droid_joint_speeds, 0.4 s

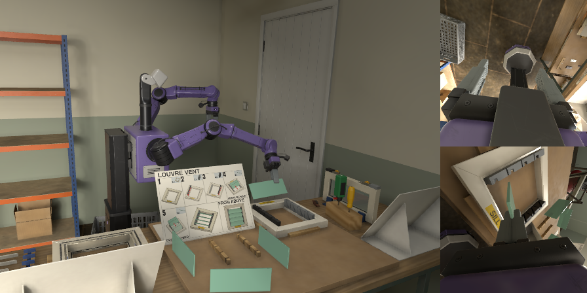R joints 116 -10 -29 53 15 -87 -148, 617 -422 164, -17 -64 -75, -10 -75 66, 4. L joints 152 20 38 76 4 -111 65, 523 181 370, 0 0 -100, 0 -100 0, 94. Torso joints 749. Base. Camera -380 -1768 708, 43 87 -22, 90 -44 3

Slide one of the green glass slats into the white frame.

[-0.05, 0.02, 0.05, -0.03, -0.06, 0.03, -0.01, 1.00, 0.00, 0.01, 0.00, 0.00, 0.00, 0.00, 0.00, 0.00, 0.000, 0.000, 0.000, 0.000]
